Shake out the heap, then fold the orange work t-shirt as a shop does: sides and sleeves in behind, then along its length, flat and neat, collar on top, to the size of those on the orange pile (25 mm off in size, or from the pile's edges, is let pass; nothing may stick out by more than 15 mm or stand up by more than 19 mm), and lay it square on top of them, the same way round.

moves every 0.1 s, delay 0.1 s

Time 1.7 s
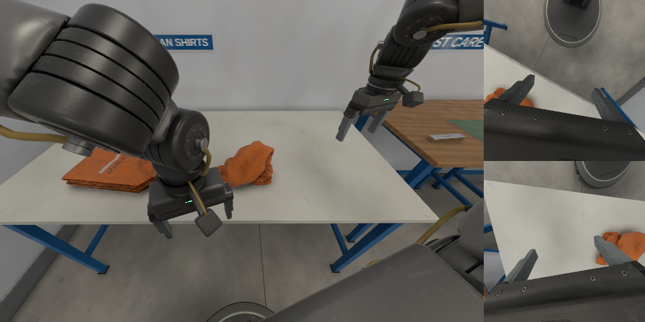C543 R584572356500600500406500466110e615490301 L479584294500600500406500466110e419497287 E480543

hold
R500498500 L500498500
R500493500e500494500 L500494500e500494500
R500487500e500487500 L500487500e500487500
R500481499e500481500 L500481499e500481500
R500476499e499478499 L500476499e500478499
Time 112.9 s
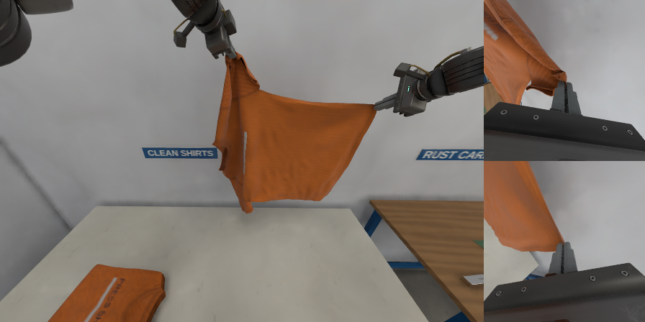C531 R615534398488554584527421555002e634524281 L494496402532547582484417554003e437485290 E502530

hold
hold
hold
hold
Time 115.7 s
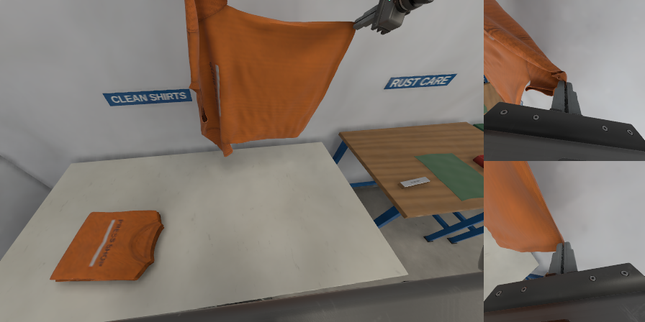C548 R590528419477553581519420558002e622518310 L470490406521547586477417551003e430481292 E494548

hold
hold
hold
hold
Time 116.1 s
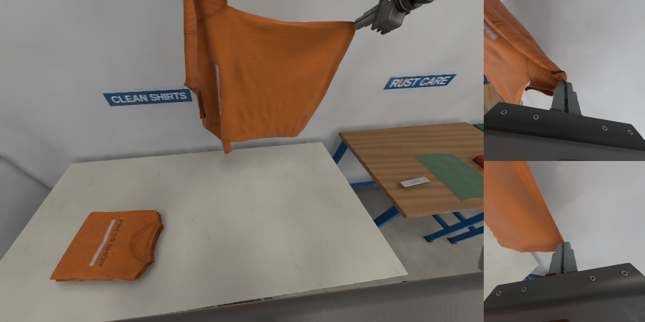C548 R590528419477553581519420558002e622518310 L470490406521547586477417551003e430481292 E494548

hold
hold
hold
hold
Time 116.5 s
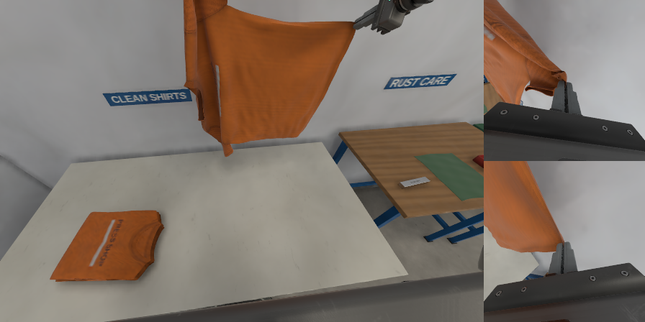C548 R590528419477553581519420558002e622518310 L470490406521547586477417551003e430481292 E494548

hold
hold
hold
hold
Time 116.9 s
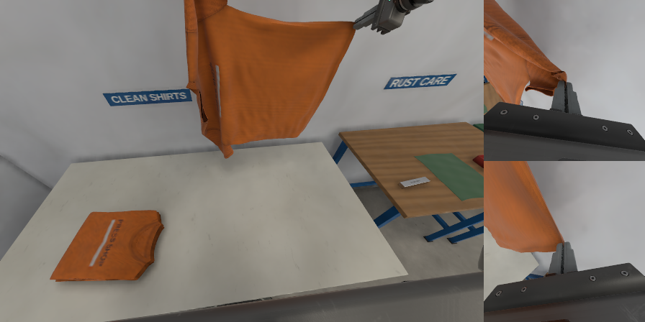C548 R590528419477553581519420558002e622518310 L470490406521547586477417551003e430481292 E494548

hold
hold
hold
hold
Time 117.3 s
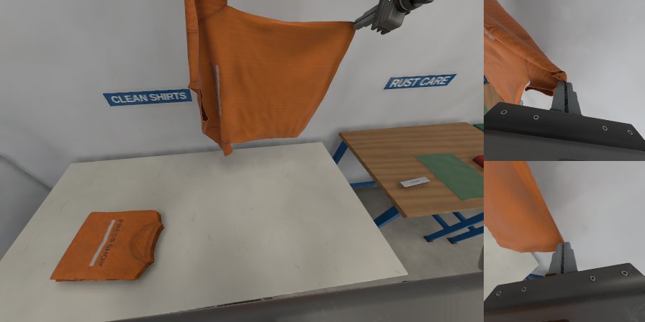C548 R590528419477553581519420558002e622518310 L470490406521547586477417551003e430481292 E494548

hold
hold
R491501504 L491501504
R481503510 L480503510501499501500
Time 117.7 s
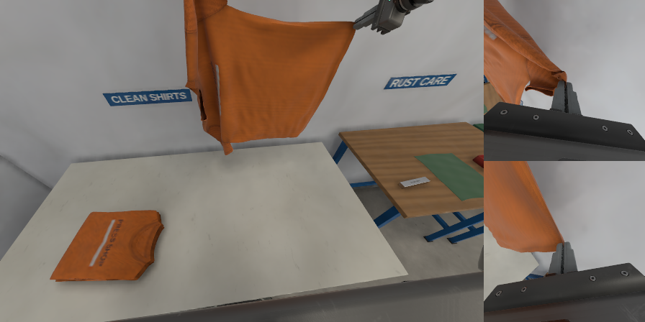C548 R590528419477553581519420558002e621518311 L470490406521547586477417551003e430481293 E494548

R468506517501500500500 L467506517
R458508522 L458510522502499502500
R451509524502500500500 L451512524503498502500
R450511524 L449513524503498503500
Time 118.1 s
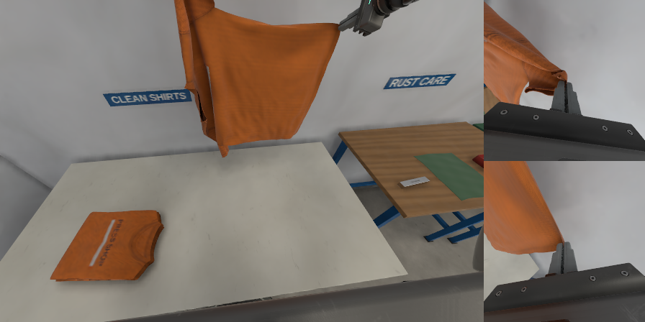C548 R576530427476553582519420557002e611518318 L456493413519546587478416549003e424486297 E494548

R454512522502500500500 L452514521503498503500
R459513519 L458514518503498503500
R465513515502500501500 L463515515503498503500
R468514513502500501500 L467515513503498503500
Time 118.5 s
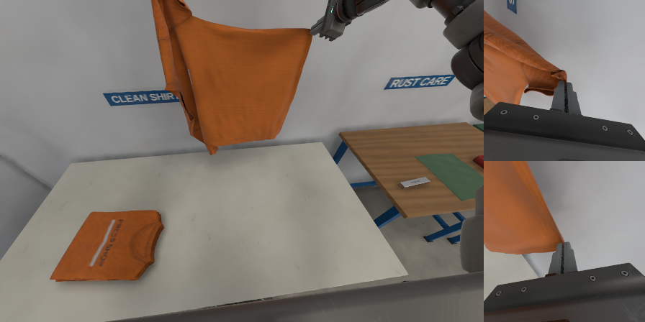C548 R558536436476551582519419556002e598520326 L437499422514543589480413546003e417492301 E494548

R472515511502500501500 L471516511503498503500e483516508
R476515509502500500500 L476517509503498503500
R481516507502500500500 L479517507503498503500
R485516505502500500500 L485517505503498503500
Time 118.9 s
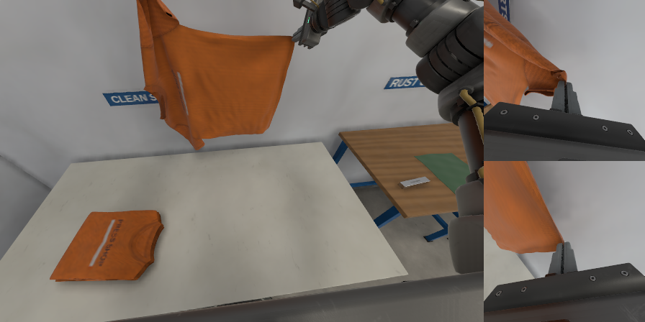C548 R547542440476549584520418554002e592524329 L426506427510541591482411542003e410497303 E494548

R490517502502499501500 L490517502503498503500
R495518500 L495519500502498503500
R502518498500500500500 L500519497500499502500
R506520494498500499500 L506520494498499501500
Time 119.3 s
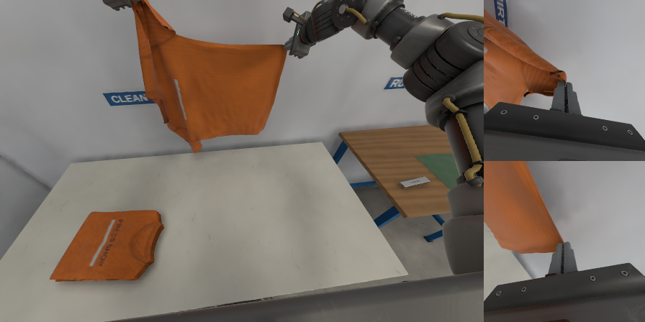C548 R543549441475547584520417553002e593529331 L422514428506538592485409539003e405500303 E494548

R513521488497500499500 L512522489497500500500
R519522483497500499500 L519524483496500500500
R525523478497500499500 L524524478496500501500
R528525475497500499500 L529524475496500501500e497493494
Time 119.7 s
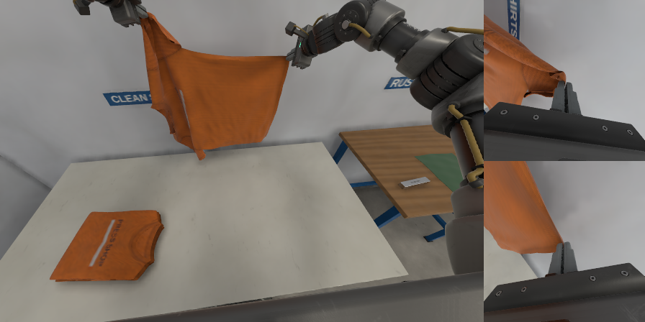C548 R549559436476551582519419556002e603533328 L427524423506542590485411543003e402500301 E494548

R530525474496500500500 L530525473496500500500e499492494
R530525474496500500500 L530526473496500500500
R528525474496500499500 L527527474495500500500
R525524475497500498500 L525526475495500501500
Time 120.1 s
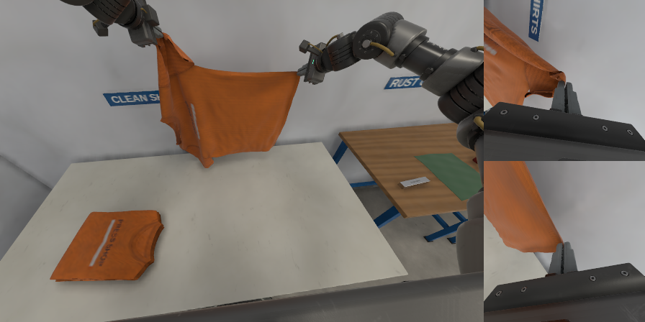C548 R560569426476555580518422559002e617538321 L439535412505547588485413547003e401497300 E494548

R522524477497499499500 L522526477496500501500
R522524478497500499500 L521525477496500500500
R521523478497500499500 L521525477496501500500
R521523478497500499500 L521525477496501500500e508498502
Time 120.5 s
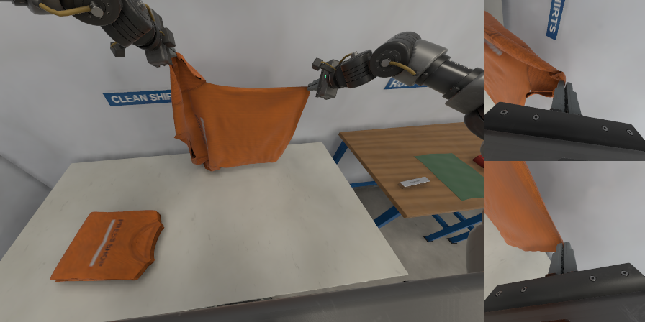C548 R570579416477559578517424563002e627542314 L448545403505552585486416552003e402497300 E494548

R520524478497500500500 L520526477496500500500
R520523478497500500500 L519525477496500501500
R520523477497500499500 L519525476495500501500
R519523477497499499500 L519525476495500500500
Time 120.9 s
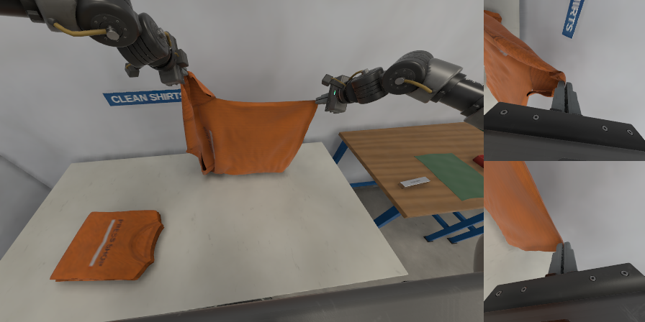C548 R578589407478562575517426566002e635546307 L457556393505557582487419557003e406497302 E494548

R519523477497499499500 L519525476496500500500
R519523477497500499500 L518525476496500500500
R517520479 L516523478496500500500e515499505
R514518482498500500500 L514520480497500500500
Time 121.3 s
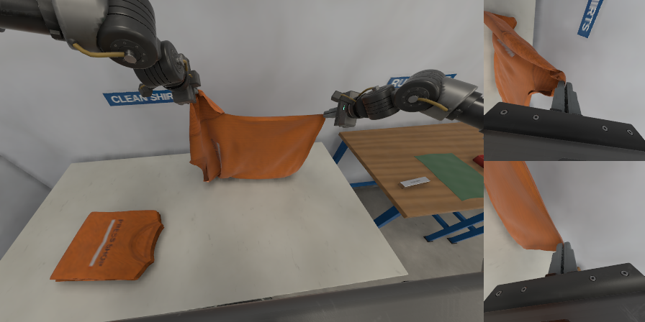C548 R586598398479565573515429568002e641550299 L464566384505562579486422562003e411498304 E494548

R511514486 L511515485498500501500
R508510490498500499500 L507511489498500501500
R503504495 L503505495498500500500
hold
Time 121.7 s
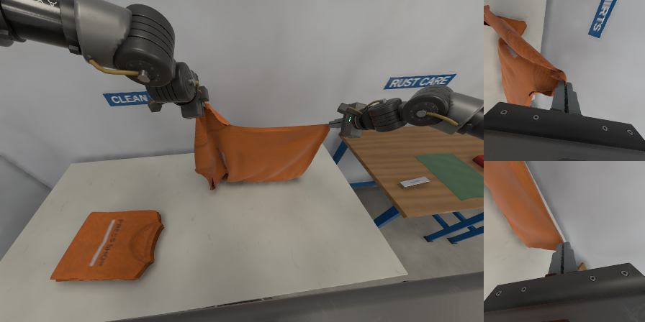C548 R590604393479567571515430570002e644552295 L468572378504564577487424564003e415498305 E494548

hold
hold
L500499499
hold
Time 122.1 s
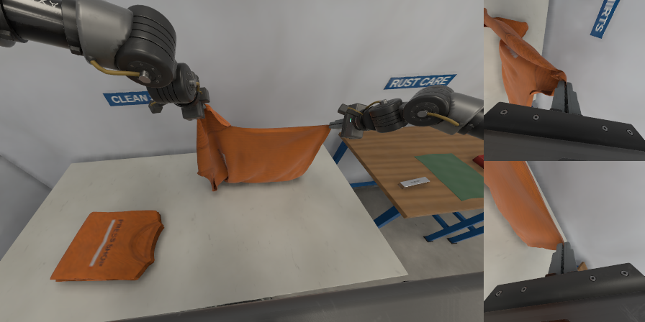C548 R590604393479567571515430570002e644552295 L468572378505565576487425565003e415498305 E494548

hold
L500500500
L500500500
hold
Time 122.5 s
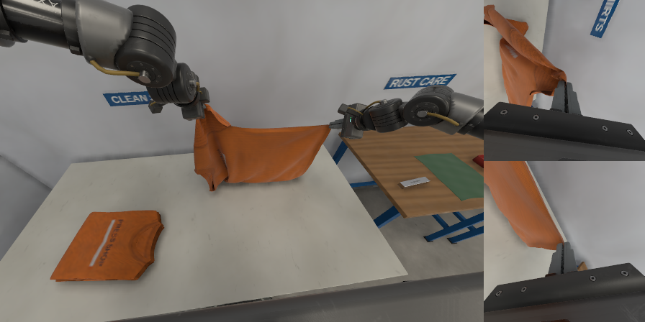C548 R590604393479567571515430570002e644552295 L469572378505565576487425564003e415498305 E494548

hold
hold
hold
hold
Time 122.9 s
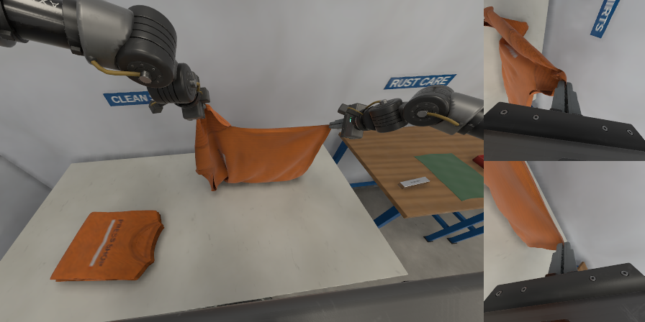C548 R590604393479567571515430570002e644552295 L469572378505565576487425564003e415498305 E494548

hold
hold
R501504496 L501504496
R504508492499500500500 L503508492499500500500
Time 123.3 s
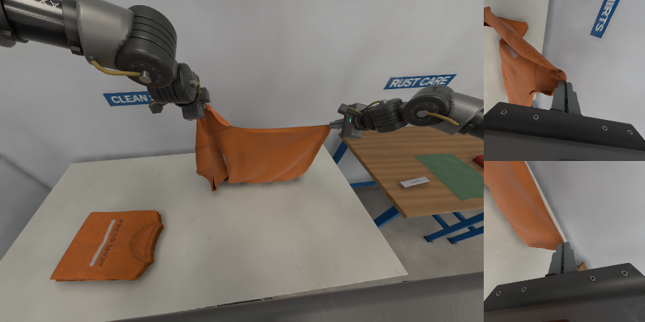C548 R590604393479567571515430570002e644552295 L469573378505564576487425564003e415498305 E494548

R507514488498500500500 L506514487498500500500
R508517484498500499500 L509518483497500500500
R510523480497500499500 L511524479496500500500
R511525478496500499500 L510526477496500501500
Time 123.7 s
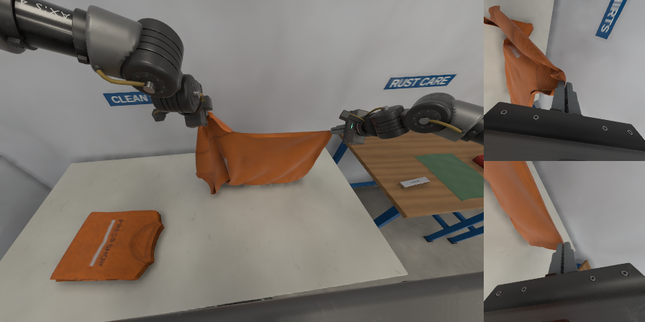C548 R593610387480569570514432572002e647554290 L471579372505567574487427567003e419500308 E494548

R511526477496499499500 L510528475495500501500e519505506
R511526477496499499500 L510529474495500501500e520505506
R511526476496500499500 L511528474495500500500e520508507
R510525477497500499500 L510527475496500500500e519510508
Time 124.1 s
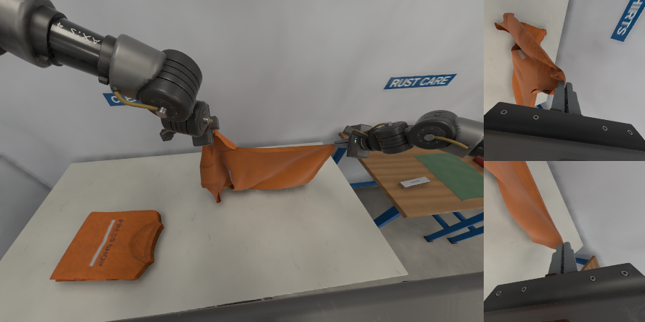C548 R598621378480573565513436576002e650556284 L476590362504571570487431571003e426503310 E494548

R510526476496500499500 L509528475495500500500e520510508
R508525477496500499500 L508528475495500500500
R508525477496500499500 L508528474495500500500
R507526477496500499500 L507527474496500501500
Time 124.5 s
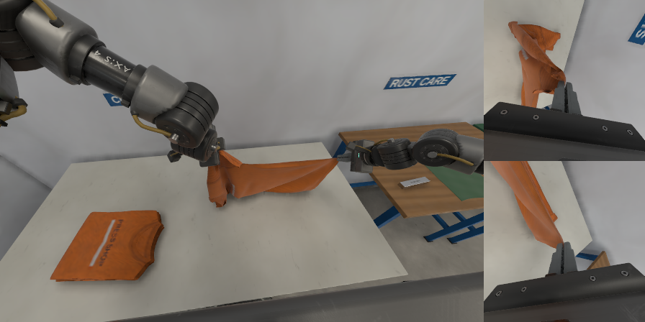C548 R602632369482577562512440579002e652558279 L479602352504576565487436575003e434508314 E494548

R507525477497500499500 L507527473496500501500
R507524477497500499500 L507527474496500500500
R506524476496500499500 L505528473495500500500
R504524477496500499500 L504527474495500501500
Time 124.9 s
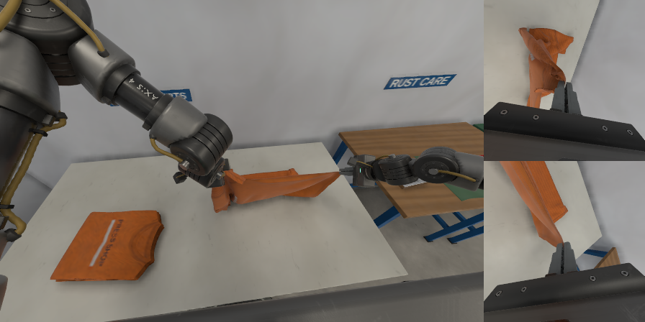C548 R604642359483580558512443581002e654560275 L482613341504579561487440579003e443514317 E494548

R503524477496500499500 L503527473494500501500e523516503
R503524477496500499500 L504527473494500500500e521516503
R504524476495500498500 L503527472493500500500
R503524476494500498500 L503527471493500500500
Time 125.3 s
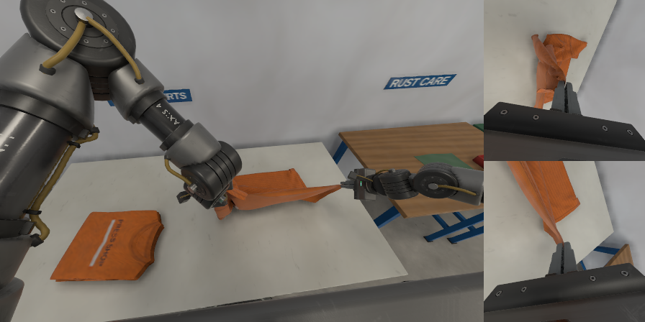C548 R606652350484583553511448585002e654562272 L484625330503584554488446583003e452521318 E494548

R502523476494500498500 L503527472493500501500
R502524477495500499500 L503528471492500501500e510529506
R503523477495500499500 L503527471492500501500e506535507
R503523477495500498500 L502526471493500500500
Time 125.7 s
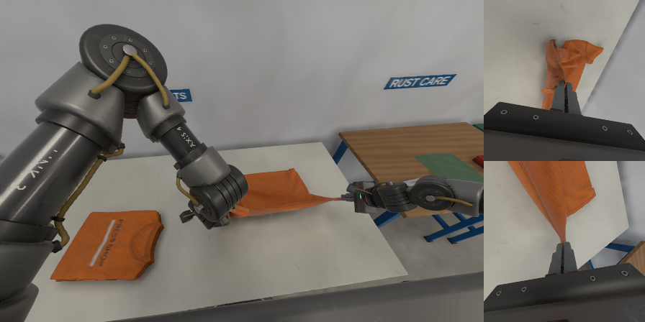C548 R607662340486587547510454588002e654564272 L485636319502589545488455589003e456533320 E494548

R503522477495500498500 L503526472493500500500
R503523476494499498500 L503527472493500500500
R503522476494500499500 L503526471493500501500
R503522477495500499500e498504504 L503526471493500500500
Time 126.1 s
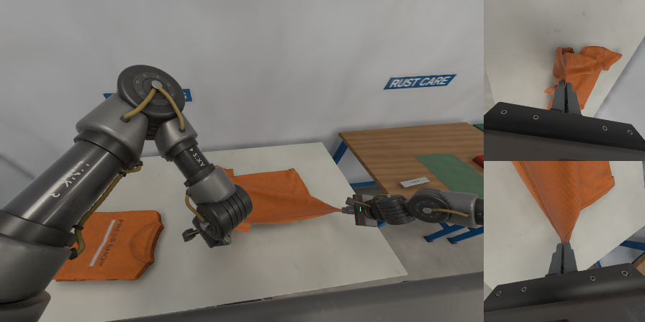C548 R609671331488591540508461592002e654566272 L487647307502593536488464593003e461545321 E494548

R503520479496500499500 L503523474493500500500
R502517483496500498500 L502520477494500500500e501528500
R501513486 L501515482495500501500e498526500
R501509490497500499500 L500511487497500500500e497521500
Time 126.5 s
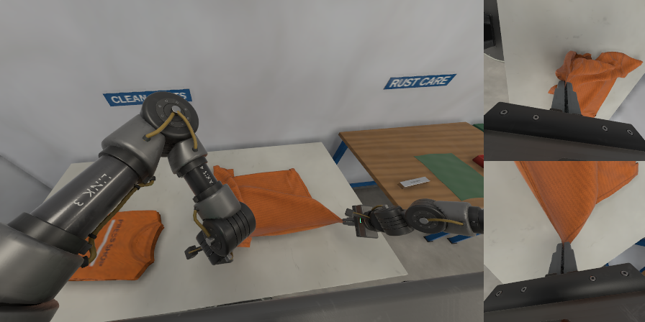C548 R609679323490593534508466594002e653568274 L488656296502596528488473595003e463556321 E494548

L500505494e497511501
R500502498 L500502497
hold
hold
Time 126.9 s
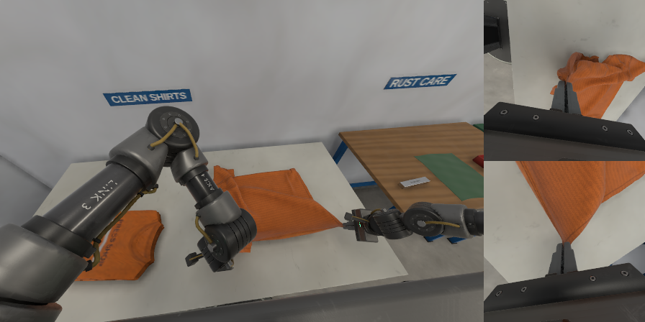C548 R610681321490594533508468594002e653568274 L488658294502596526488474596003e463559321 E494548

hold
hold
R499499500 L499500501
L499501501
hold
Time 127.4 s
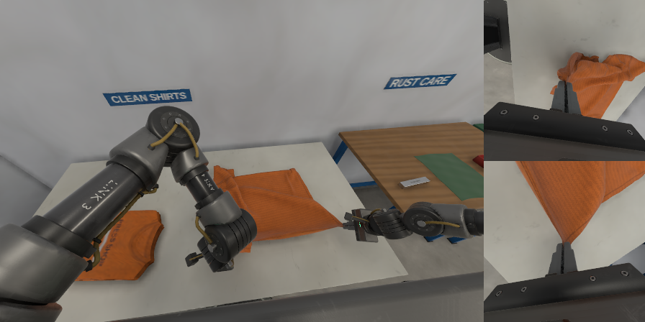C548 R610681321490594533508468594002e653568274 L488658294502596526489474596003e462559321 E494548

L499500500
hold
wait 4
B498500500
B489500500
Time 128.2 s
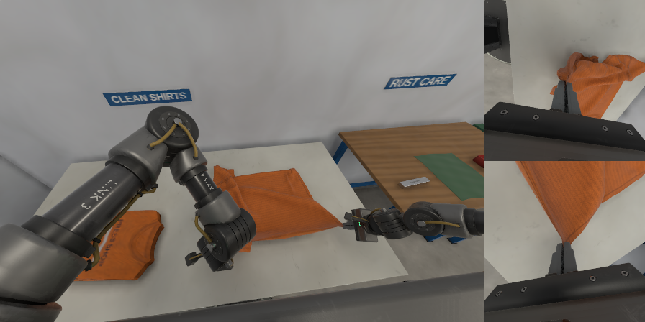C548 R610681321490594533508468594002e653568274 L488658295502596526488474596003e462559321 E494548

B474500500
B459500500
B448500500
B443500500
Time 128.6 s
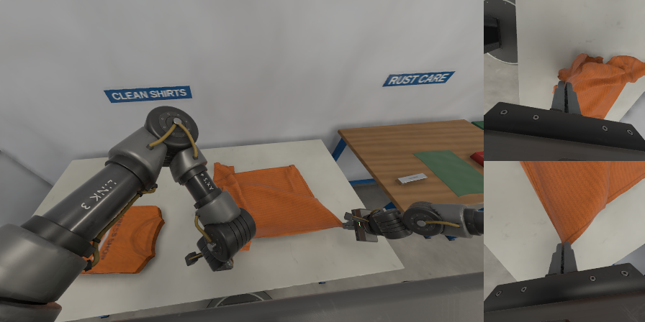C548 R610681320490594532508469595002e653568269 L488659294502597526488475596003e462559316 E494548

R500498497501500500500 B446500500
B455500501
B468500501
B484500501
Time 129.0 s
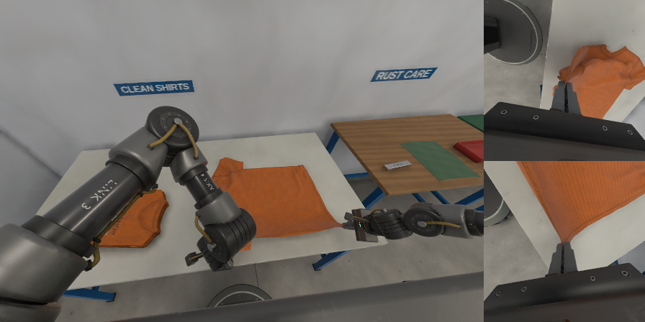C547 R610680322490594534508467594002e653568274 L488658295502596527489473596003e462559322 E494548

R499502504
L499501503499500500500
hold
hold
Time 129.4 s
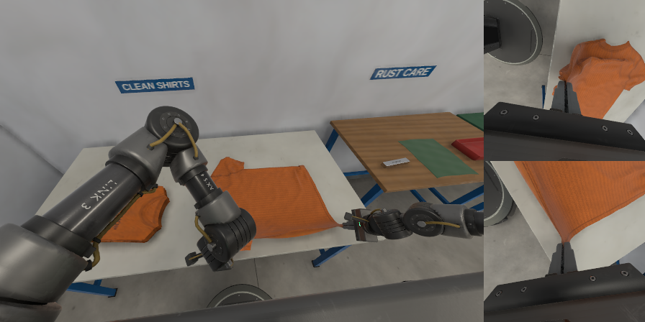C548 R610681321490594533508468594002e653568273 L488658294502597526489474596003e462559320 E494548

hold
hold
L500500500
hold
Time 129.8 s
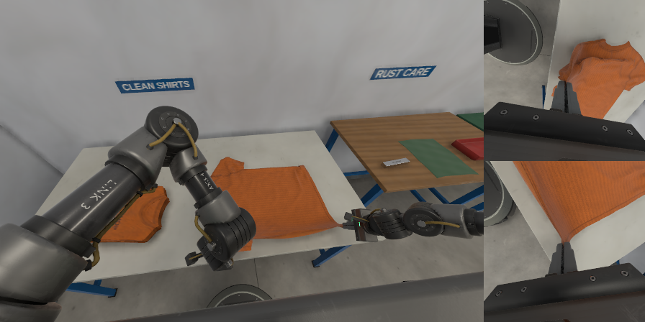C548 R610681321490594533508467594002e653568274 L488658295502596526489474596003e462559322 E494548

hold
hold
hold
hold
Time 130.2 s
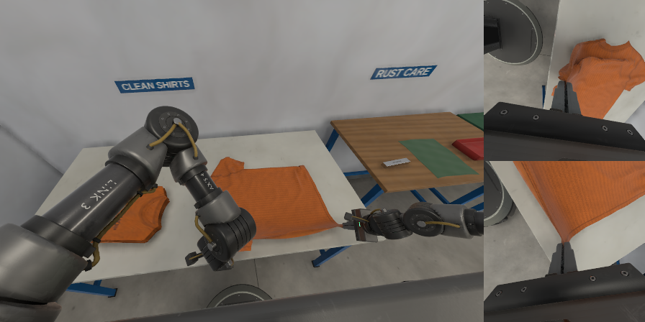C548 R610681321490594533508468594002e653568274 L488658294502597526489474596003e462559321 E494548

hold
hold
R500502500 L500503499
R500505499 L500507497500501500500
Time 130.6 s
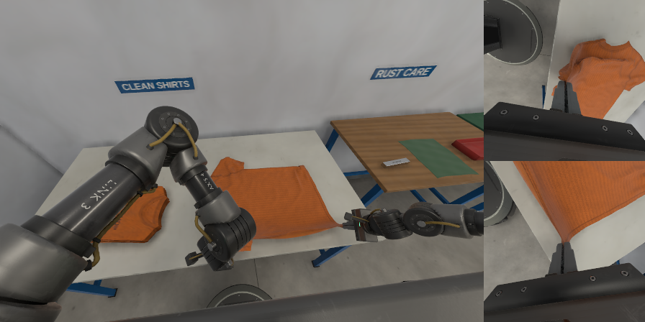C548 R610681321490594533508467594002e653568274 L488658294502597526489474596003e462559321 E494548

R500509498 L501513494
R501512498 L502518493500502501500
R501514498 L502522492500502501500
R501515498 L502524491500503500500
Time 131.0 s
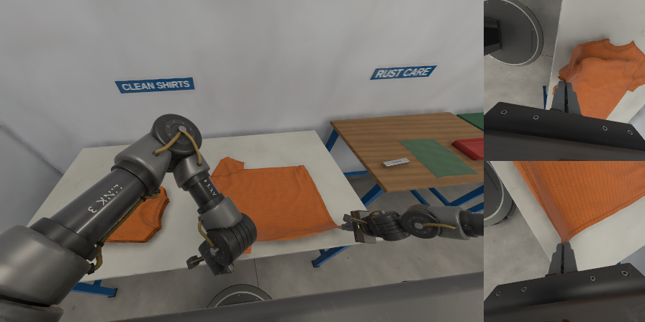C548 R610685321490594533508467594002e652571275 L488665292501596526491474596003e464566320 E494548

R501516498 L502525490500503500500e498532494
R501515498 L501526490500503501500e494537493
R501514497 L501526490500502501500
R500513497 L501526490500502500500
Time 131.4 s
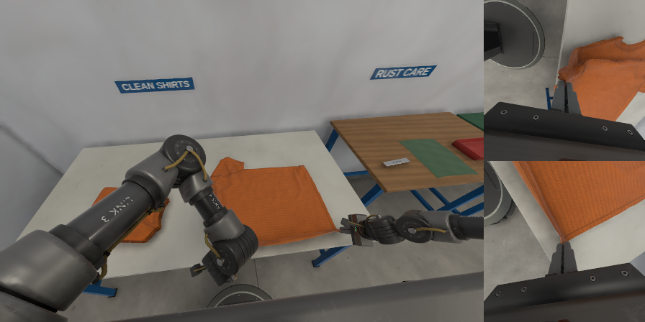C548 R611691320490594533508468594002e650575277 L489675288501597526495474596003e463580317 E494548

R500513498 L502526489500502500500e494531490
R500513498 L501526490500502500500e489534489
R500512498 L501526490e489533488
R500511498 L500525490e488532487
